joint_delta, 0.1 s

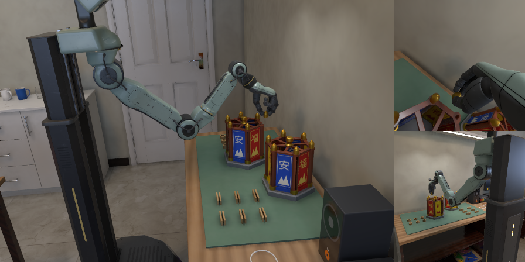R joints -10 41 99 -4 -100 4, 752 129 254, 6 1 -100, 100 8 6, 11, tips 20 41 148, 31 70 149, 9 72 150, -13 51 67. Torso joints 564. Base. Camera 394 -1309 774, 2 93 -38, 100 -5 -7

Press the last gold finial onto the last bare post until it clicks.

R529480549527467472489t501528489i497487495m498484493r500499500 B500500500
